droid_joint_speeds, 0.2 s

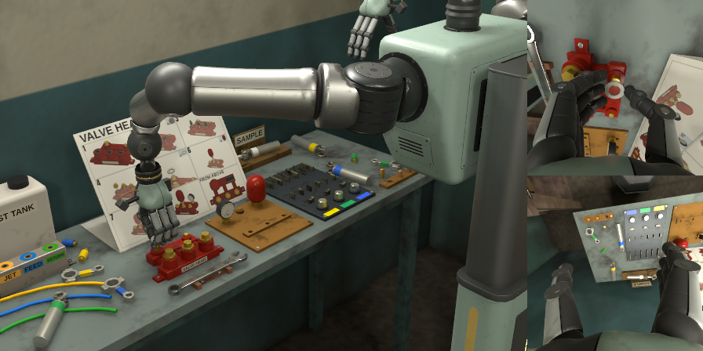R joints 152 35 -133 110 -74 44 62, 475 -240 397, 0 0 -100, 0 100 0, 126, tips 0 -75 145, 23 74 147, 0 74 147, -23 74 147. L joints 101 53 -127 82 -65 11 -56, 538 437 60, -4 0 -100, 100 8 -4, 27, tips 0 22 145, 23 -20 146, 0 -22 147, -23 -18 146. Torso joints 784. Base. Camera -693 1105 873, 70 -57 -43, -64 -77 -3

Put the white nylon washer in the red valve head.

[0.00, 0.00, 0.01, 0.01, 0.00, 0.00, 0.01, 0.00, 0.000, 0.000, 0.000, 0.000, 0.000, 0.000, 0.000, 0.000, 0.000, 0.000, 0.000, 0.000, -0.03, 0.04, -0.01, -0.03, 0.05, 0.01, -0.05, 0.90, 0.000, 0.000, 0.000, 0.000, 0.000, 0.000, 0.000, 0.000, 0.000, 0.000, 0.000, 0.000, 0.000, 0.000, 0.000, 0.00]
